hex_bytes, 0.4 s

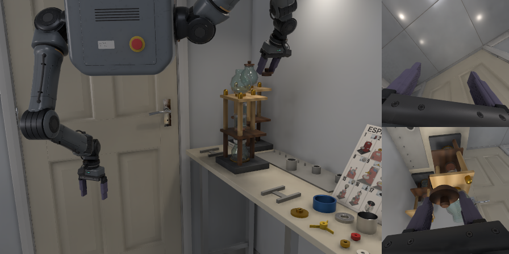R 307 107 1491, -24 87 44, -88 1 -48, 52. L -423 611 1414, 0 100 0, -93 0 37, 94. Base. Camera 1357, 0 22 97, 100 2 0

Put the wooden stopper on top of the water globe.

3868D088A6377FE4F78CC800800800800800800000800800800
